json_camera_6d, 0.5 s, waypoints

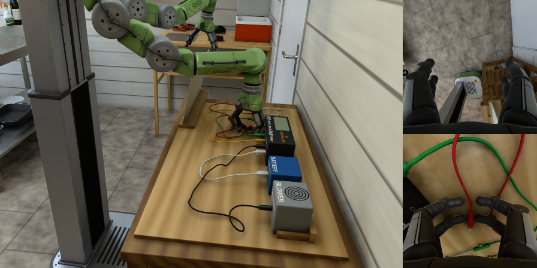R 158 -6 1216, -6 91 41, -83 -27 49, 19, tips 18 -17 131, 18 18 131, -18 17 131, -18 -17 130. L 1 -436 1722, -15 81 57, 91 34 -25, 126, tips 18 74 147, 18 -74 147, -18 -74 147, -18 74 147. Base. Camera 535, 3 -90 -44
{"right": {"position": [0.158, -0.006, 1.216], "rotation": [-0.555, 0.314, -0.770, -0.830, -0.272, 0.488], "gripper": 0.019, "thumb": [0.018, -0.017, 0.131], "index": [0.018, 0.018, 0.131], "middle": [-0.018, 0.017, 0.131], "ring": [-0.018, -0.017, 0.130]}, "left": {"position": [0.001, -0.436, 1.722], "rotation": [0.397, -0.476, 0.784, 0.906, 0.341, -0.252], "gripper": 0.126, "thumb": [0.018, 0.074, 0.147], "index": [0.018, -0.074, 0.147], "middle": [-0.018, -0.074, 0.147], "ring": [-0.018, 0.074, 0.147]}, "base": [0.000, 0.000, 0.000]}

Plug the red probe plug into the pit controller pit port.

{"right": {"position": [0.158, -0.005, 1.216], "rotation": [-0.548, 0.314, -0.776, -0.835, -0.270, 0.480], "gripper": 0.009, "thumb": [0.018, -0.012, 0.131], "index": [0.018, 0.013, 0.131], "middle": [-0.018, 0.012, 0.130], "ring": [-0.018, -0.012, 0.130]}, "left": {"position": [0.001, -0.436, 1.722], "rotation": [0.397, -0.476, 0.785, 0.906, 0.341, -0.251], "gripper": 0.126, "thumb": [0.018, 0.074, 0.147], "index": [0.018, -0.074, 0.147], "middle": [-0.018, -0.074, 0.147], "ring": [-0.018, 0.074, 0.147]}, "base": [0.000, 0.000, 0.000]}
